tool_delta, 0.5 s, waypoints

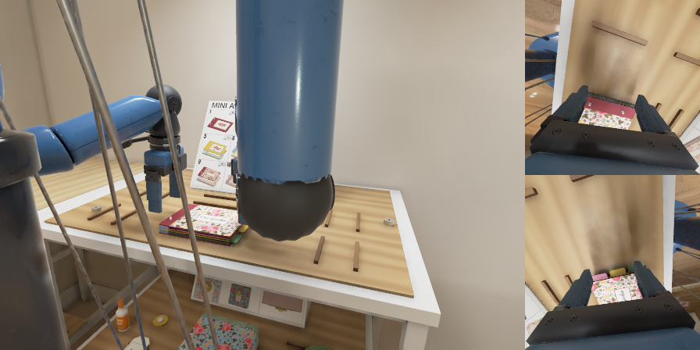R -16 256 596, 0 100 0, -37 0 -93, 74. L -224 256 658, -6 100 2, 20 0 98, 84. Base. Camera 316, 0 28 96, 100 -1 0

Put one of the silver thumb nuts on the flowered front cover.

R597441491500501576466 L551500495505499405456
